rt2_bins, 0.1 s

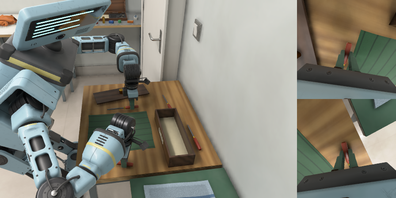R 391 -317 14, 0 0 -100, -28 -96 0, 14. L 455 39 27, 0 0 -100, 6 -100 0, 14. Base. Camera 367 -944 787, 14 80 -59, 99 -15 3

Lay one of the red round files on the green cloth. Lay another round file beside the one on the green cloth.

0 128 128 128 128 128 128 255 122 118 132 128 128 163 255 128 128 128
